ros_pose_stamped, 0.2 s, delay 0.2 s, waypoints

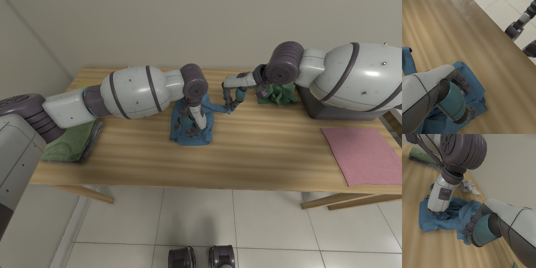R 635 -164 921, 1 0 -100, 71 71 1, 0, tips 21 48 154, 31 63 155, 6 60 155. L 584 44 829, 8 64 -77, 10 76 64, 41, tips 21 -27 153, 29 -89 154, 6 -88 154. Base. Head -5 57. Camera 203 -6 1385, 54 -4 -84, -8 -100 0
right_pose: {position: {x: 0.6353, y: -0.1640, z: 0.9211}, orientation: {x: 0.383, y: 0.924, z: 0.004, w: 0.004}}
right_gripper: {position: 0.0000}
right_thumb: {thumb_x: 0.0207, thumb_y: 0.0483, thumb_z: 0.1540}
right_index: {index_x: 0.0308, index_y: 0.0631, index_z: 0.1551}
right_middle: {middle_x: 0.0060, middle_y: 0.0601, middle_z: 0.1547}
left_pose: {position: {x: 0.5840, y: 0.0444, z: 0.8292}, orientation: {x: 0.060, y: 0.938, z: 0.341, w: 0.022}}
left_gripper: {position: 0.0406}
left_thumb: {thumb_x: 0.0211, thumb_y: -0.0273, thumb_z: 0.1528}
left_index: {index_x: 0.0294, index_y: -0.0885, index_z: 0.1541}
left_middle: {middle_x: 0.0057, middle_y: -0.0882, middle_z: 0.1545}
base: {forward: 0.0000, left: 0.0000, turn_left: 0.000}
head: {pan: -0.080, tilt: 1.000}

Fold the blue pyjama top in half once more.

right_pose: {position: {x: 0.6350, y: -0.1641, z: 0.9214}, orientation: {x: 0.385, y: 0.923, z: 0.003, w: 0.002}}
right_gripper: {position: 0.0005}
right_thumb: {thumb_x: 0.0247, thumb_y: 0.0798, thumb_z: 0.1413}
right_index: {index_x: 0.0280, index_y: 0.0422, index_z: 0.1456}
right_middle: {middle_x: 0.0067, middle_y: 0.0515, middle_z: 0.1499}
left_pose: {position: {x: 0.5842, y: 0.0403, z: 0.8537}, orientation: {x: 0.058, y: 0.951, z: 0.303, w: 0.020}}
left_thumb: {thumb_x: 0.0213, thumb_y: -0.0276, thumb_z: 0.1527}
left_index: {index_x: 0.0295, index_y: -0.0882, index_z: 0.1539}
left_middle: {middle_x: 0.0055, middle_y: -0.0888, middle_z: 0.1542}
base: {forward: 0.0001, left: 0.0000, turn_left: 0.000}
head: {pan: -0.077, tilt: 1.000}
